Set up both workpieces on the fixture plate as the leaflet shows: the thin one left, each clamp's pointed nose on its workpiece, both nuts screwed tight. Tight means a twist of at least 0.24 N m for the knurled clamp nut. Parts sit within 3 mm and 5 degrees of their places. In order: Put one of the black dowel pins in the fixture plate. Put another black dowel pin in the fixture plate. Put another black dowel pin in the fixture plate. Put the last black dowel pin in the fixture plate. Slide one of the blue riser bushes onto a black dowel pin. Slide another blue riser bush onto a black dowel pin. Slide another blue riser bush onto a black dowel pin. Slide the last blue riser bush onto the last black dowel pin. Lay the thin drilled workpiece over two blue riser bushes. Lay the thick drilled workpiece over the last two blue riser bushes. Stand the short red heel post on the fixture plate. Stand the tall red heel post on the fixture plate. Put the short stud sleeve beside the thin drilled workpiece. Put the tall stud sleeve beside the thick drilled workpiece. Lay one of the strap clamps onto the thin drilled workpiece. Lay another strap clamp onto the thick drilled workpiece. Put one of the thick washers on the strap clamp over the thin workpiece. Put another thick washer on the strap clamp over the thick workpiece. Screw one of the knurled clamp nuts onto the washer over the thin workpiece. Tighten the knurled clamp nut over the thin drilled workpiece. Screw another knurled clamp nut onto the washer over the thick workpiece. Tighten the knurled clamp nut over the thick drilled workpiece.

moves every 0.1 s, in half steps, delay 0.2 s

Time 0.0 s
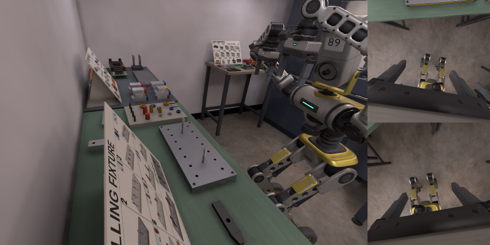C530 R605559480500600500490500599110e618538542 L597542408500600500490500599110e647521369

hold
B504500500
B515500500
B530500500
B544500501
B553500501
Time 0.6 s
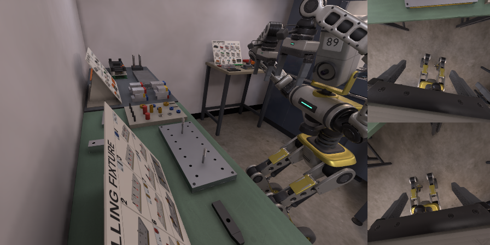C530 R601559479500600500490500599110e616538542 L593542407499600500490500599110e645521368

B557500500
B558500500
B554500501
B546500501
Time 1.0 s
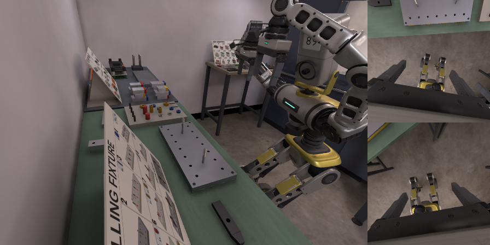C530 R577559477500600500490500599110e594538540 L569542405500600500490500599110e623521366

B535500500
B521500500
B508500502
B508500512
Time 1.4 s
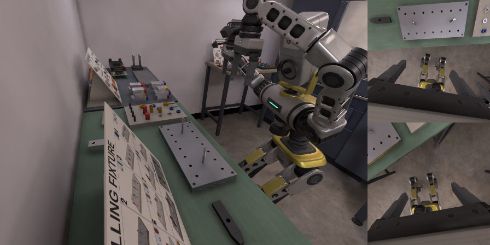C530 R558560475500600500490500599110e573538537 L550542402500600500490500599110e602521364

B519501527
B533501543
R494502497 L495504496 B543502555
B549503564
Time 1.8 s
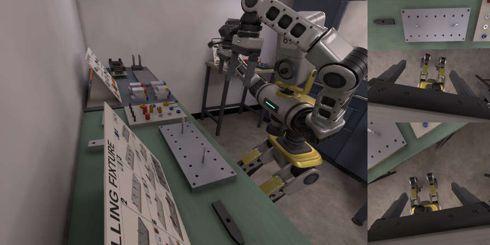C530 R551559469500600500484500599110e564538534 L547542397500600500484500599110e600521362

B552503567
B550503565
B544502558
B536502547
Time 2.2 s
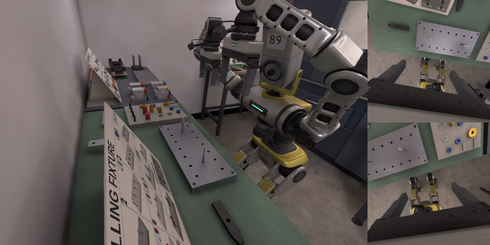C530 R527559447500600500465500594110e529538514 L538542375500600500465500594110e597521352

B525501532
B511500516
L502498504
hold
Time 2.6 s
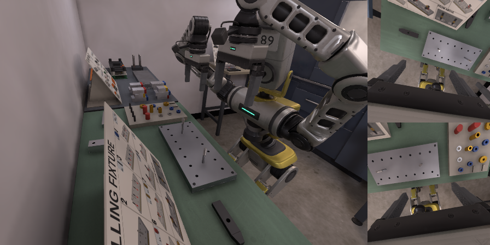C530 R514560430500600500454500589110e505538494 L534542360500600500454500589110e596521343

R501500502
hold
hold
R478510505500500500460e505498513 L515510481
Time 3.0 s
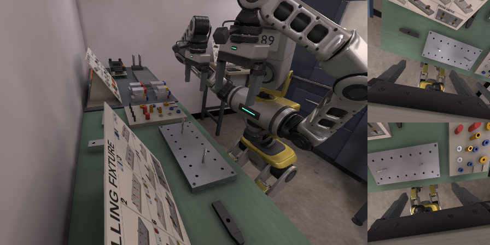C530 R515559431500600500453500589110e504538494 L535542361500600500453500589110e596521344

R452522507500502500460e510498527 L530520459
R430530510500504500460e510498531 L544530438
R415536515500504500460e509498529 L554536426
R407540517500502500462e503506523 L558538422
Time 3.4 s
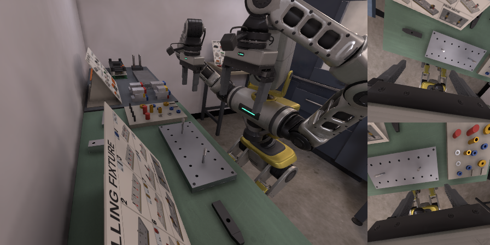C530 R508563432500600500454500589068e505538496 L539545355500600500453500588110e600523340

R405540517500502500500e490520512 L558538422
R405540517499504503500e482528505 L558538422e562542458
R405540517501504502500e481528499 L560538421e565540468
R407540517500504500500e481526494 L560538421e563538478
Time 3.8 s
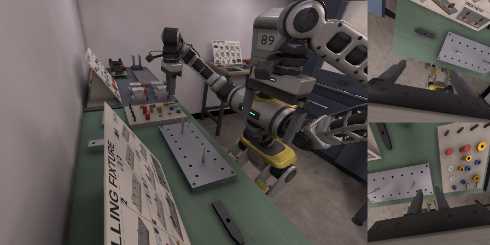C530 R488571435501600500456500590030e505540501 L552554338499600500453500589110e613531328

R406542516500504500500e481526490 L558540422e560536482
R406542516501504502500e481524485 L553546429e553542481
R408542515501504502500e482522478 L546554437e546548480
R414550514 L535556454e533552480
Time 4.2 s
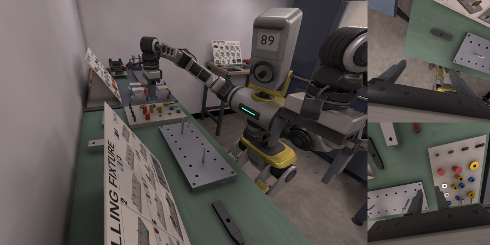C530 R467580439501600500459500591030e501546500 L565562320499600500453500589110e627540322

R427556512499502503500 L522552473e519550481
R447556508 L509538486e508536485
R470552503 L503524496e502522490
R485538501 L500512500
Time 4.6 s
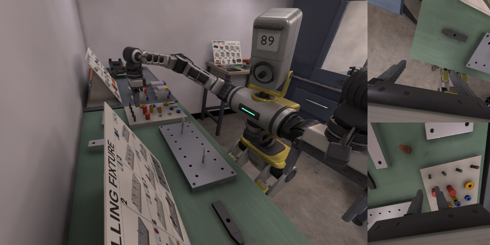C530 R450591442500600500461500592030e497551495 L571574312500600500454500589110e635551317

R496524500500502500500 L500504500
R500512500
hold
hold
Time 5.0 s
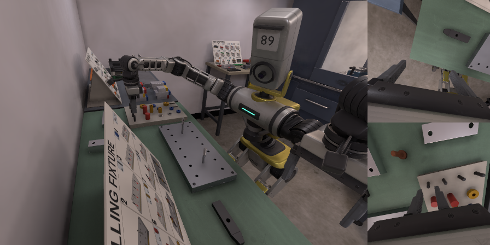C530 R447599442500600500462500592030e495555495 L571576311500600500453500588110e636554316

hold
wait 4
R503514501
R503528501500500500488
R500538500
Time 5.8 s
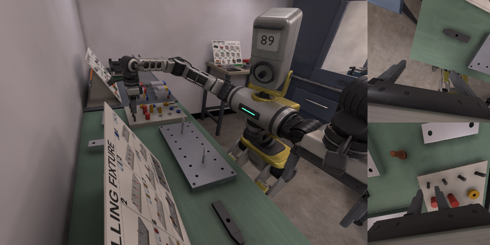C530 R447599442500600500462500592030e495555495 L571576311500600500453500588110e636554316

R499536498
R500528500
R501518502
R500510500
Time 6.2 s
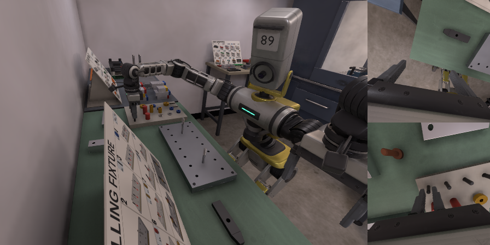C530 R447607442500600500462500592018e494558496 L571576311500600500453500588110e636554316

R500504500
R500502500
R500500500500500500482
R500500500
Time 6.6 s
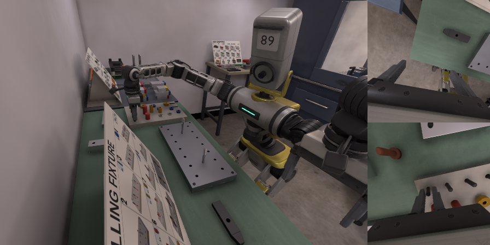C530 R447609442500600500462500592018e494559497 L571576311500600500453500588110e636554316

hold
hold
R500498500
R500482500
R500462500
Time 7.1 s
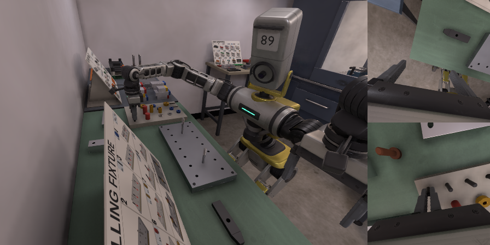C530 R447609442500600500462500592008e494559497 L571576311500600500453500588110e636554316

R500436500
R505418497
R522412482e514458479
R542422464
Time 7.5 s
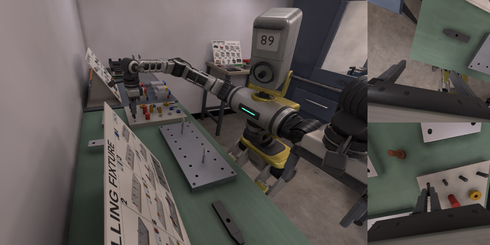C530 R447598442500600500462500593008e495556496 L571576312500600500453500588110e636554316

R561446449
R575470440
R581486435
R582496432
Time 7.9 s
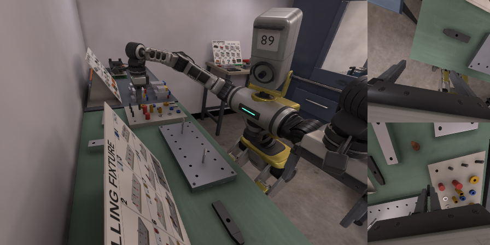C530 R458584434500600500462500592008e497548491 L571576311500600500453500588110e636554316

R582500432e508480473
R582500432e510476468
R582500434e509480461
R582500434e511484456
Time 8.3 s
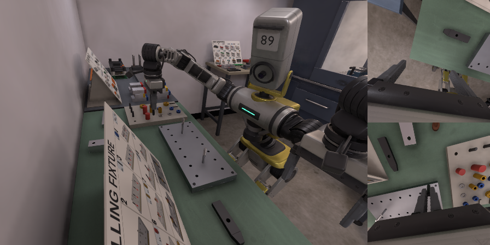C530 R476583419500600500462500592008e499544486 L571576312500600500453500588110e636554316

R582500432e514482450
R582498432
R582500432
R582500434
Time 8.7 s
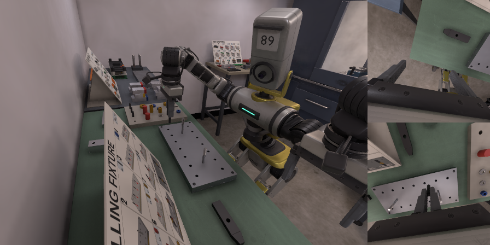C530 R494583404500600500462500592008e502540476 L571576311500600500453500588110e636554316

R582500434
R582500432e533484435
R582500432
R582500434
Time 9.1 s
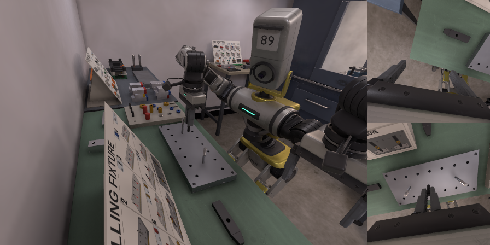C530 R513583389500600500462500592008e506537463 L571576312500600500453500588110e636554316

R581504435
R579514435
R568538444e537510442
R552560457e526516455
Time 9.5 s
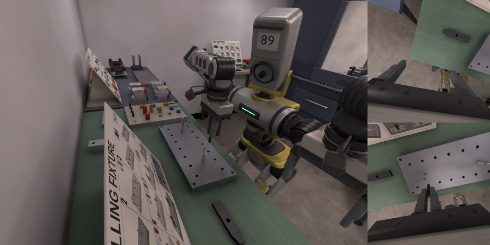C530 R531584375500600500462500592008e515535447 L571576312500600500453500588110e636554316

R532566474
R514560488
R504544495
R500528500
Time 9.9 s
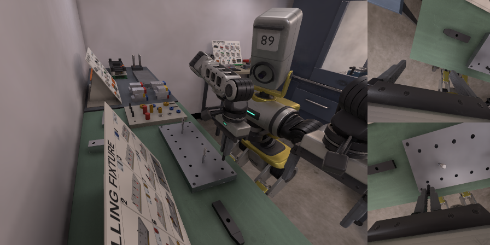C530 R541596367500600500462500592008e521539436 L571576311500600500453500588110e636554316

R500514500
hold
R500500500
hold
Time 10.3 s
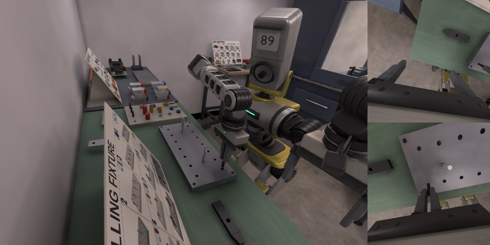C530 R541601366500600500462500592008e520541435 L571576311500600500453500588110e636554316

hold
R500506500
R500512500
R500514500
R500514500
R500520500
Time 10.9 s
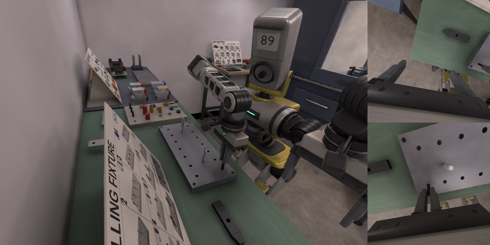C530 R541603366500600500462500592008e519542435 L571576311500600500453500588110e636554316

R500524500
R500520500
R500512500
R498506501
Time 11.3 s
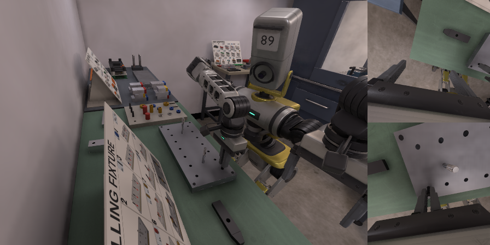C530 R541607366500600500462500592008e519544434 L571576311500600500453500588110e636554316

hold
hold
R500502500500500500515
R500502500501500502510
hold
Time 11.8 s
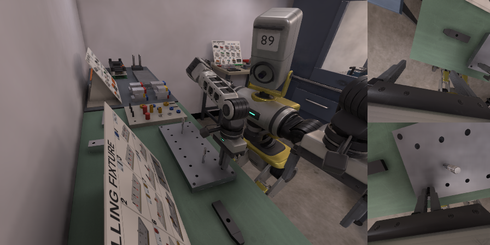C530 R541608366500600500462500592008e518544434 L571576311500600500453500588110e636554316

R500500500500500500500
R498484501
R498458501
R488438511
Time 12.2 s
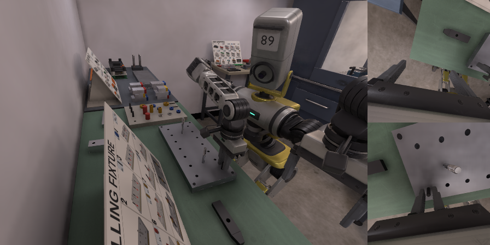C530 R541609366500600500462500592018e518544434 L571576311500600500453500588110e636554316

R470428529e493466538
R448436548e478468557
R431458562e464482569
R421480569500500500512e456494575
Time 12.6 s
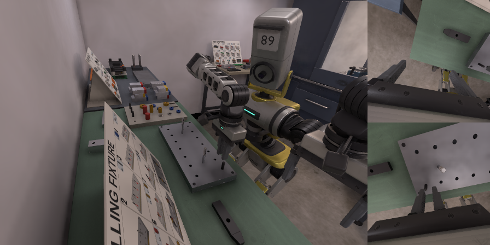C530 R538597369500600500462500592018e518539439 L571576311500600500453500588110e636554316

R419492573e457500577
R421498573e459506576
R420502572e465510575
R419502573
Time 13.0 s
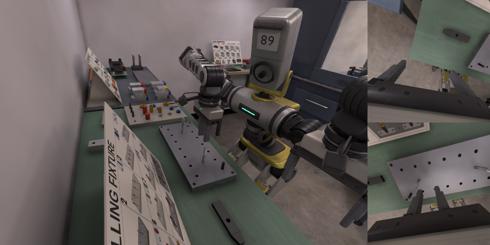C530 R521590384500600499462501592030e509537455 L571576311500600500453500588110e636554316

R419500573
R420498572
R420500572e486516564
R419500573e490514562
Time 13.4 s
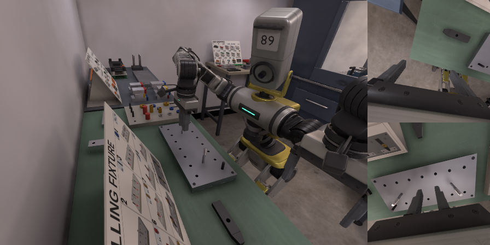C530 R503591400500600499462501592030e502540472 L571576311500600500453500588110e636554316

R419500573e492518557
R419500573e494520553
R420500572e495520546
R420500572e497518540
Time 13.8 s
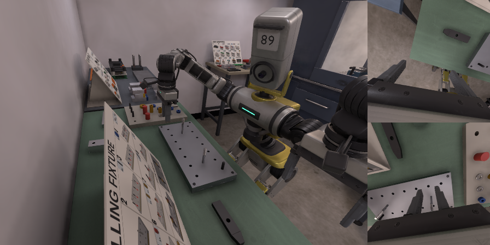C530 R485591416500600499462501592030e499544486 L571576312500600500453500588110e636554316

R420500572e498518535
R420500572e499516528
R419500573
R420502572
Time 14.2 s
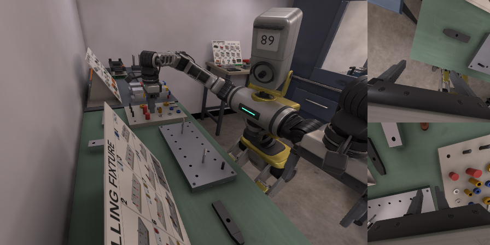C530 R467590432500600499462501592030e498548496 L571576312500600500453500588110e636554316

R423508568
R432518559
R451532544
R469534528
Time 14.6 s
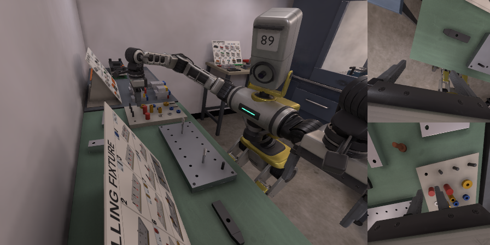C530 R450591447500600499462501592030e497552499 L571576312500600500453500588110e636554316

R486528512
R496518502
hold
hold
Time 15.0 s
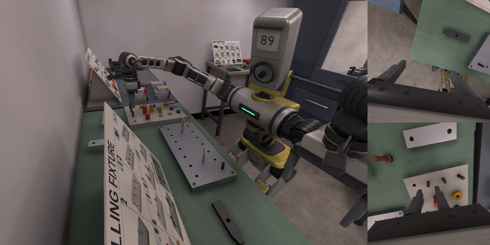C530 R442598454500600500462500592030e496556500 L571576312500600500453500588110e636554316

hold
R500514500
R500530500500500500488
R500538500
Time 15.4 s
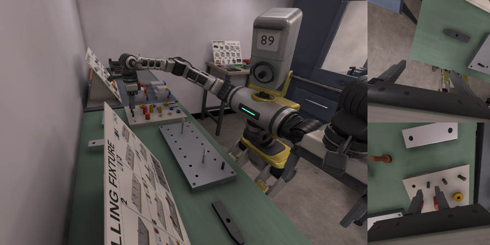C530 R442599454500600500462500592030e496557501 L571576311500600500453500588110e636554316

R499536498e497508504
R500528500e499502503
R502516499
R500508500
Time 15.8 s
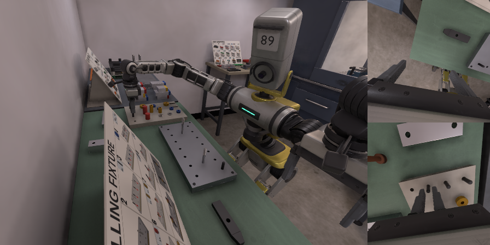C530 R442606454500600500462500592018e495559502 L571576312500600500453500588110e636554316

R500506500
hold
hold
R500500500500500500482
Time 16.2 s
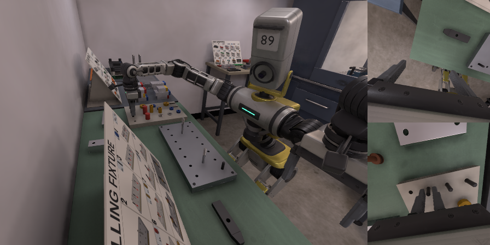C530 R442609454500600500462500592018e495559502 L571576311500600500453500588110e636554316

hold
hold
hold
R500496500
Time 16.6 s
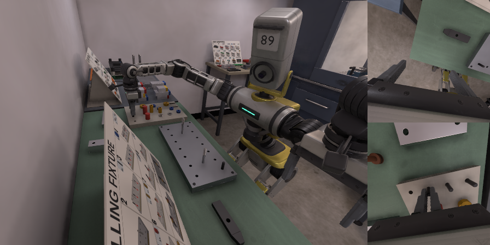C530 R442609454500600500462500592009e495560503 L571576311500600500453500588110e636554316

R500482500
R502464499
R508444494
R521432484
R546446467
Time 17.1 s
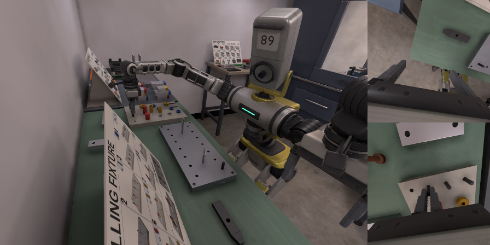C530 R442605454500600500462500592008e496558502 L571576311500600500453500588110e636554316

R570468449
R582486441
R584494437e506482494
R584500437e505480488
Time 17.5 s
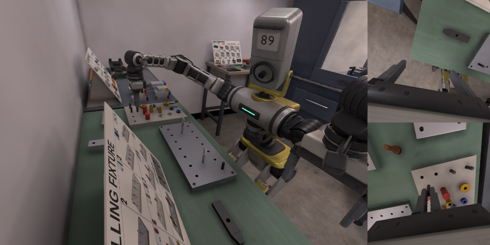C530 R452594447499600500462500592008e497553501 L571576312500600500453500588110e636554316

R584500437e504482482
R584500437e503482476
R584500440e502480470
R584500440
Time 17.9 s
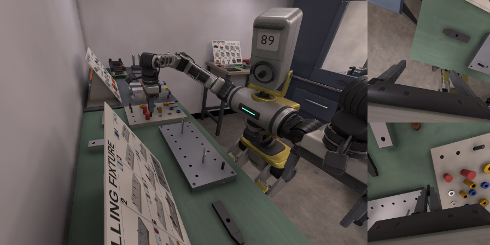C530 R471593433499600500462500592008e499549499 L571576312500600500453500588110e636554316

R584500437
R584500437
R584500440e508476446
R584500440e513474443
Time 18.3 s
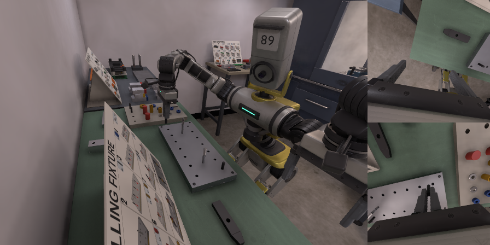C530 R489593420500600500462500593008e499545491 L571576312500600500453500588110e636554316

R583500438e515476438
R584500437e517478434
R584500440e522480431
R580506442e524486431
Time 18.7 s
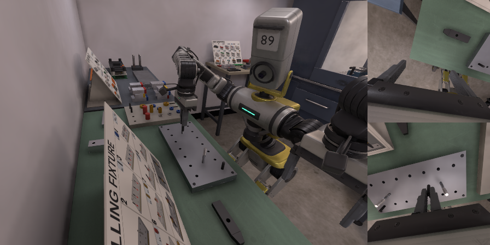C530 R508593406500600500462500592008e502540478 L571576311500600500453500588110e636554316

R575512445e523490433
R556524457e517498446
R539534470e509504461
R520532487
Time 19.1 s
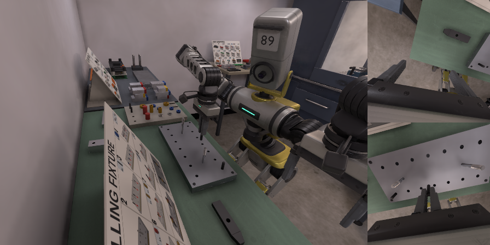C530 R526595394500600500462499592008e507536463 L571576311500600500453500588110e636554316

R509522495
R502512499
hold
hold
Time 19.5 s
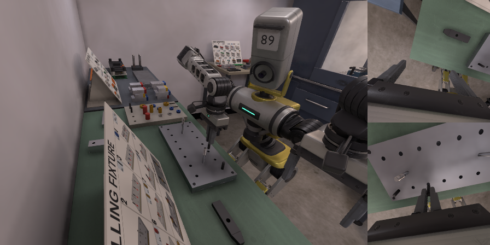C530 R531601389500600500462500592008e508537457 L571576311500600500453500588110e636554316

R498500501
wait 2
R500506500
R502514499
R502516499
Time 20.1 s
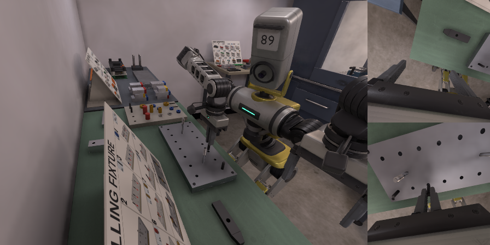C530 R531601390500600500462500592008e508537457 L571576311500600500453500588110e636554316

R499514498
R500518500
R500522500
R500520500
